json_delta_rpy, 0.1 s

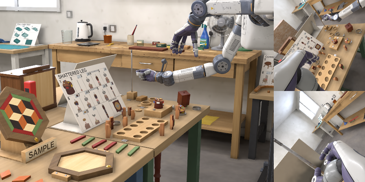R 721 -331 150, 98 17 1, 17 -98 0, 11, tips 17 28 106, 18 66 107, 6 43 74, -10 40 66, -22 39 59. L 400 330 369, 0 0 -100, -62 78 0, 96, tips 15 12 123, 21 -106 124, 4 -106 125, -12 -107 122, -28 -104 102. Base. Camera 386 1975 587, 14 -96 -23, -99 -14 0

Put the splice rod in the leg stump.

{"right": {"position": {"x": 6.2, "y": 1.1, "z": -0.5}, "grip": 0.10, "thumb": {"thumb_x": -0.6, "thumb_y": -3.4, "thumb_z": 2.7}, "index": {"index_x": -1.5, "index_y": 3.0, "index_z": 1.7}, "middle": {"middle_x": -0.3, "middle_y": 0.0, "middle_z": 1.7}, "ring": {"ring_x": 0.0, "ring_y": 0.0, "ring_z": 1.3}}}
